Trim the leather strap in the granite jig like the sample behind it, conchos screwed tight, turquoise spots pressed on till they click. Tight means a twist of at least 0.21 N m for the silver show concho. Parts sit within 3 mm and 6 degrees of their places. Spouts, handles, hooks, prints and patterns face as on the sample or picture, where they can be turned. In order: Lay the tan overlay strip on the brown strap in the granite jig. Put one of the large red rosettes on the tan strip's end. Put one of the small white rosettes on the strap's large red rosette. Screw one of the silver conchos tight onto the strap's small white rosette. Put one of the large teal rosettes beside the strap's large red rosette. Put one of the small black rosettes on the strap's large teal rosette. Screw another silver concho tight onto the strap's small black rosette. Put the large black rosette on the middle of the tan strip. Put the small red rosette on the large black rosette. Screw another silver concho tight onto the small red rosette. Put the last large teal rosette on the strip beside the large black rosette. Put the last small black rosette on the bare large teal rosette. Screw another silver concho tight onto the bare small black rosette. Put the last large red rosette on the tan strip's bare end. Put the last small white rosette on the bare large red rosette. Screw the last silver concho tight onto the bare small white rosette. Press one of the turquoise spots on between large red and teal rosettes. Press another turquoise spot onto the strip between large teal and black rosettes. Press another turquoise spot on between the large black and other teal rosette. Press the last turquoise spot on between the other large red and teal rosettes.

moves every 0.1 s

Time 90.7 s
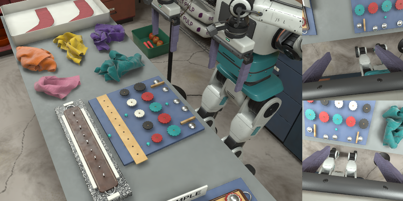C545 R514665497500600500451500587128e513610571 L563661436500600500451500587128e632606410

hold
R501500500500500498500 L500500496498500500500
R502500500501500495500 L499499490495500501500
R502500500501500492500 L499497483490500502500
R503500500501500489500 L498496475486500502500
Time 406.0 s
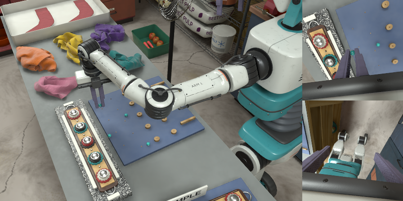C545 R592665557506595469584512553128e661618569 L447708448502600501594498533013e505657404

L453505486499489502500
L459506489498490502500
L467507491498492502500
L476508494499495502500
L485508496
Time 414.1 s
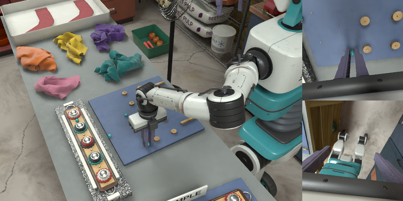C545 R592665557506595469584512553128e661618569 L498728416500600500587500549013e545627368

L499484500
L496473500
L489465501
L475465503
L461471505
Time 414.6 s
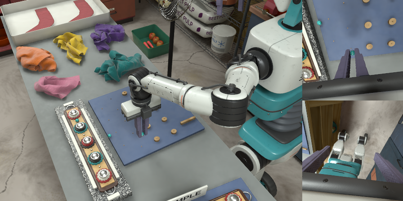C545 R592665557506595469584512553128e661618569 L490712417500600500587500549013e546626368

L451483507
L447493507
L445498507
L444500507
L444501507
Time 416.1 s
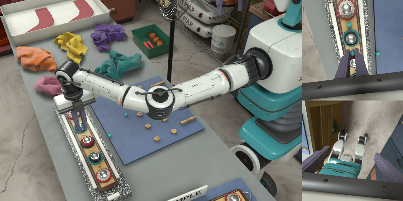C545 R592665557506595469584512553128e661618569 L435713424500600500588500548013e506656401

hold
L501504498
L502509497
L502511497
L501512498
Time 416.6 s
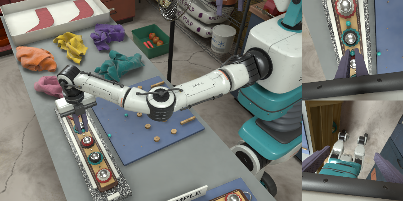C545 R592665557506595469584512553128e661618569 L436717423500600500587500548013e507655400

L500511499
L500510500
L500507500
L500505500
hold
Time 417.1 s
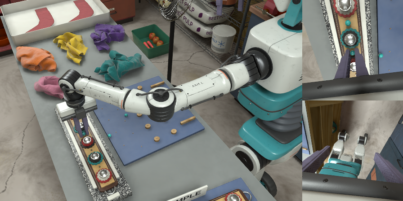C545 R592665557506595469584512553128e661618569 L436721423500600500587500548013e507656399

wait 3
L500503500
L500506500
L500508500
L500510500
L500512499
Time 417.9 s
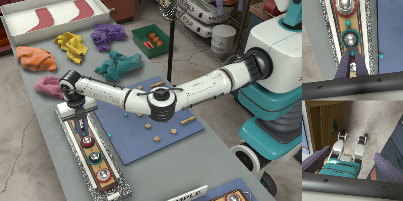C545 R593665557506595469584512553128e661618569 L436722423499600500587501549013e507655399

L500514499
hold
hold
L500510500
L500506500
L500503500
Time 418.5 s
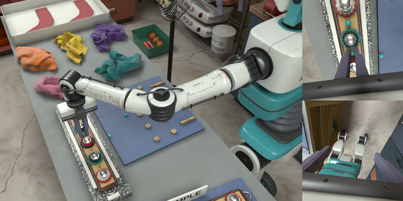C545 R592665557506595469584512553128e661618569 L436722423499600500587501549013e507656399

L500501499500500499510
L500500499
hold
hold
hold
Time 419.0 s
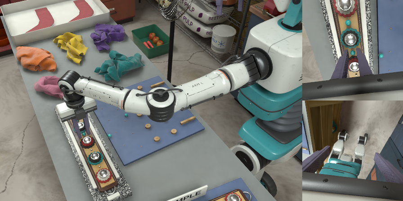C545 R592665557506595469584512553128e661618569 L436722423500600500587500549023e507656399

hold
L500493501
L501486501
L508477506
L515472512500500500503
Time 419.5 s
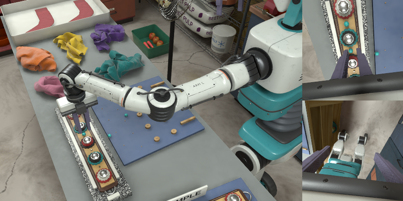C545 R592665557506595469584512553128e661618569 L438714425500600500587500549023e508654398

L526476522
L537485530
L543494533e511485483
L544500533
L543505534
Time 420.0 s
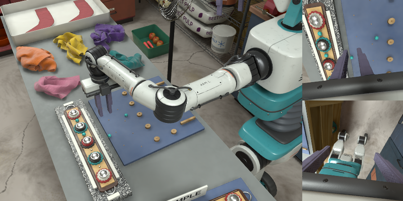C545 R592665557506595469584512553128e661618569 L458709441499600499587501549026e513646390

L541511533
L536518529
L530524524
L519525516
L509522508
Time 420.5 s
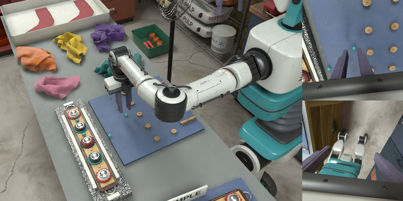C545 R592665557506595469584512553128e661618569 L474719453500600500587500549026e514645389

L503515503
L501509501
L500504500
hold
hold
L500503500
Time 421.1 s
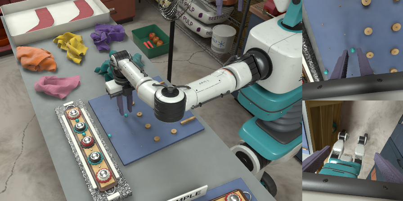C545 R592665557506595469584512553128e661618569 L474723454500600500587500549026e513646390

L500507500
L500510500
L500510500
L501508500
L501505500
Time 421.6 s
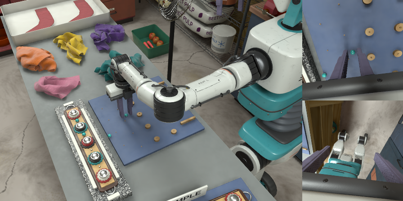C545 R592665557506595469584512553128e661618569 L475727453500600500587500549026e513646390

L500503500
hold
hold
L500499500500500500474
hold
hold
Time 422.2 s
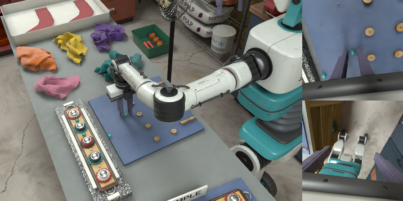C545 R592665557506595469584512553128e661618569 L475728453500600500587500549024e513646390

hold
hold
hold
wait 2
L500495500
L500487499
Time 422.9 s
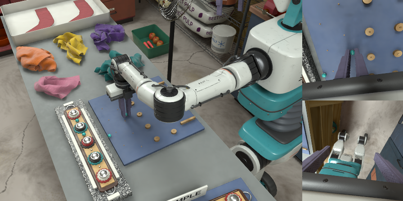C545 R592665557506595469584512553128e661618569 L474726453500600500587500549013e513646390

L498476497
L496468493
L489466483
L483469473
L477478464
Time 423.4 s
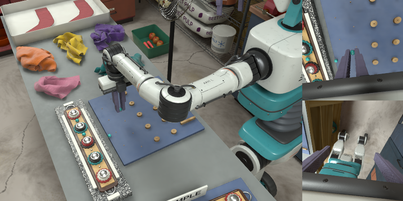C545 R592665557506595469584512553128e661618569 L469710444500600501587499549013e516642387

L475488459
L473496457
L472500456
L473502456
L474502457
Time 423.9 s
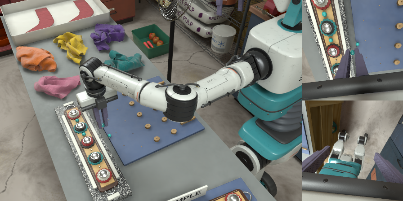C545 R592665557506595469584512553128e661618569 L454709421501600501587499549013e520638384

L476504461
L479506467
L484508475
L490508484
L495507492
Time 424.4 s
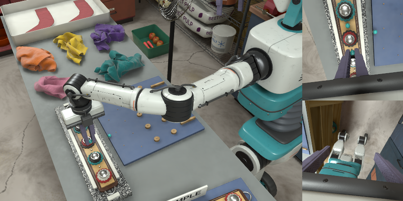C545 R592665557506595469584512553128e661618569 L446712407501600501587499549013e517641385

L497505497
L499503499
hold
hold
hold
L501504498
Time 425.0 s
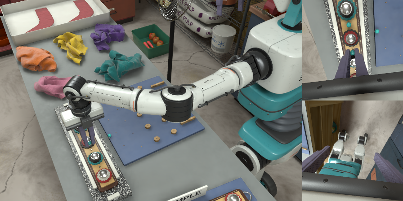C545 R592665557506595469584512553128e661618569 L445713406500600500587500549013e517641386

L502509497
L501511498
L501512498
L500511499
L500509500
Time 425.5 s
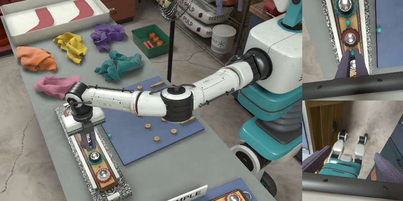C545 R592665557506595469584512553128e661618569 L446719405500600500587500549013e518641385

L500507500
L500506500
hold
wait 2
L500503500
L500505500
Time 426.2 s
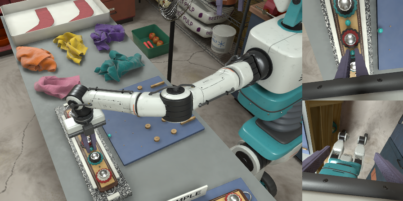C545 R592665557506595469584512553128e661618569 L446721405500600500587500549013e517641386

L500508500
L500510500
L500512500
L500514500
hold
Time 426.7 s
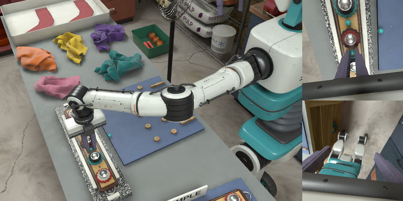C545 R593665557506595469584512553128e661618569 L446721405499600501587500549013e517642386

hold
L500510500
L500506500
L500503500
L500500500499500500510
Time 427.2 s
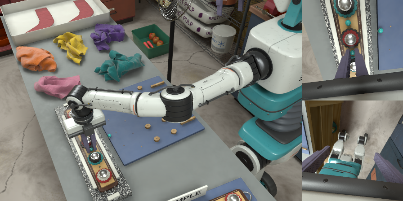C545 R592665557506595469584512553128e661618569 L446721405500600500587500549013e517642386

hold
hold
hold
hold
hold
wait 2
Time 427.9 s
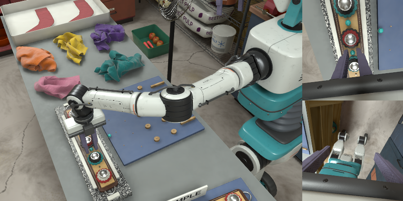C545 R592665557506595469584512553128e661618569 L446721405500600500587500549023e517641386

L501494501
L504489505500500500503
L512490517
L520496530
L525501538
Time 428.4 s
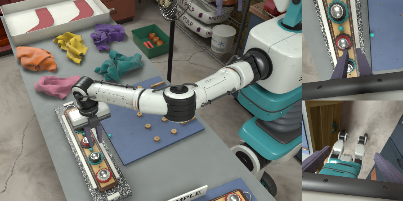C545 R592665557506595469584512553128e661618569 L450718412499600499587501549026e519639384

L526504538e502501497
L520507529e500503499
L512510519501500499500
L506510510
L503508504
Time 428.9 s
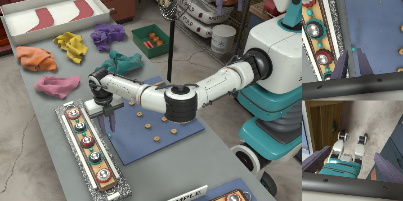C545 R592665557506595469584512553128e661618569 L460722426500600499587500549026e520639383

hold
L500502500
hold
L500500500
L500500500
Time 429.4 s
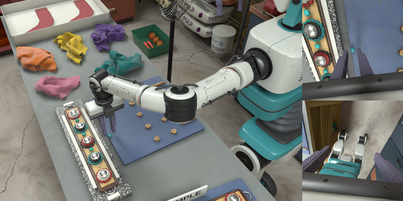C545 R592665557506595469584512553128e661618569 L460723426500600500587500549026e519639384

L500504500
L499508500
L499510500
L500510500
L500507500
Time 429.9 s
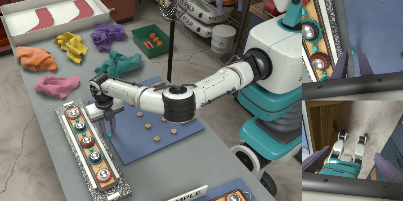C545 R592665557506595469584512553128e661618569 L460727426500600500587500549026e519640384

L500505500
hold
hold
L500500500500500500474
hold
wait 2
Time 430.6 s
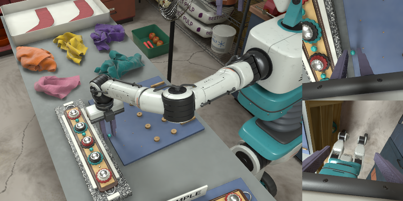C545 R592665557506595469584512553128e661618569 L460728426500600500587500549021e519640384

hold
hold
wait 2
L500493500
L500485500
L500473496
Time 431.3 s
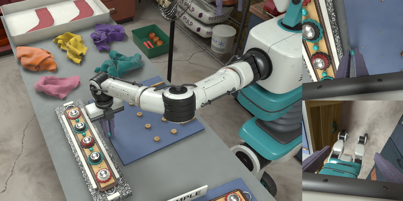C545 R592665557506595469584512553128e661618569 L460725426500600500587500549013e519640384

L499465490
L497464476
L495469462
L494481453
L493493449
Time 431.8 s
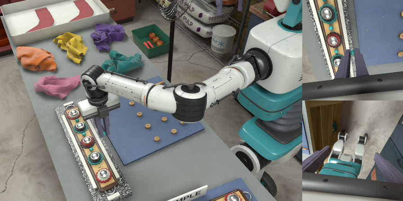C545 R592665557506595469584512553128e661618569 L458709411500600500587500549013e525634379

L493501449
L494505455
L496507466
L497509478
L498509488
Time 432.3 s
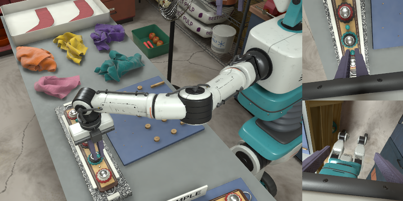C545 R592665557506595469584512553128e661618569 L455711390500600500587500549013e528634377

L499507496
hold
L500501500
hold
hold
L501504499
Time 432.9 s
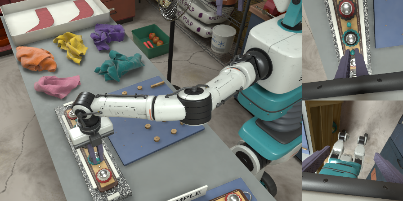C545 R592665557506595469584512553128e661618569 L455713388500600500587500549013e528634377

L502509497
L502512497
L501512498
L500512500
L500510500
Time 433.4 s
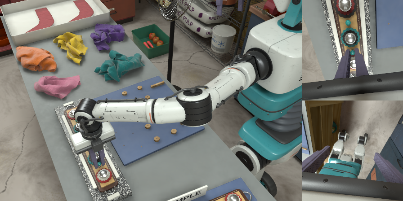C545 R592665557506595469584512553128e661618569 L455719387500600500587500549013e528635377

L500507500
L500505500
hold
hold
L500501500500501500500
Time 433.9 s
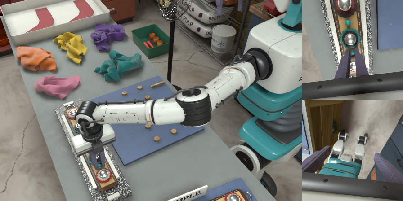C545 R592665557506595469584512553128e661618569 L455721387500600500587500549013e528636377

hold
hold
L500503500
L500505500
L500508500
L500510500
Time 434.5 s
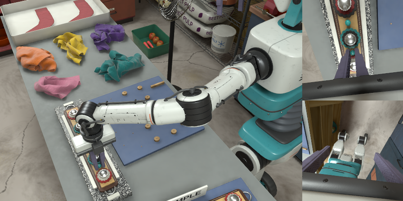C545 R593665557506595469584512553128e661618569 L455721387499600500588501548013e528636377

L501512500
L501514500
hold
hold
L501510500
L501506500
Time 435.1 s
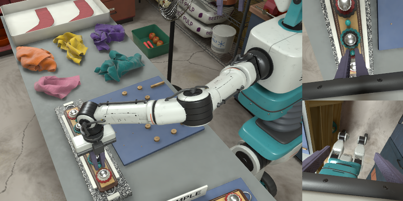C545 R593665557506595469584512553128e661618569 L455721387499600500588501548013e528636377

L501503500
L501500500500500499510
hold
hold
hold
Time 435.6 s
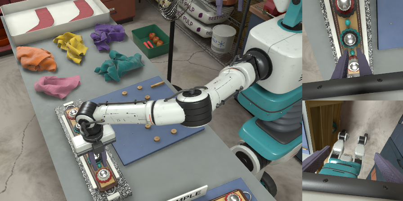C545 R592665557506595469584512553128e661618569 L456722387500600500588500548023e528636376

hold
hold
L499494500
L500487500500500500540
L501480500500500500540
L502474501500500500540
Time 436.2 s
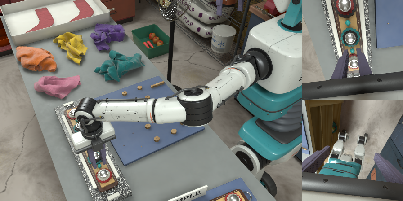C545 R592665557506595469584512553128e661618569 L456716387500600500588500548023e529635376

L505467502500500500540
L508462503500500500540
L510461504500500500540
L509464504500500500540
L507472503500500499540
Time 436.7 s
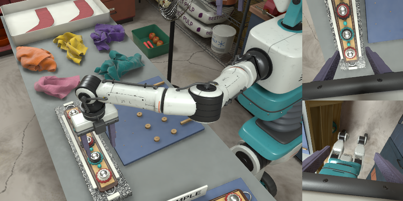C545 R592665557506595469584512553128e661618569 L460697389499600500588501548084e534629375

L505481502500500499540
L503488501501500500525
L502493501
L501497501
hold
